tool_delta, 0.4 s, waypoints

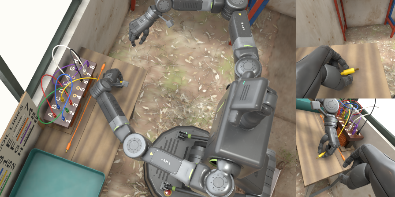R 95 1352 758, -3 97 -25, -90 -14 -42, 8, tips 15 30 124, 15 64 126, 7 43 74, -10 40 66, -21 39 59. L 30 1491 621, 42 91 2, 6 0 -100, 8, tips 15 -31 124, 16 -63 126, 6 -44 74, -10 -40 66, -21 -39 60. Base. Camera 1509, 10 94 34, 99 -10 0

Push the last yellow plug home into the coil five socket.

R500500500500500500501t500500500i500501500m500500499r500500499l500500500 L500500500500500500493t500495500i500506500m501500499r500500500l501500500 B500500500
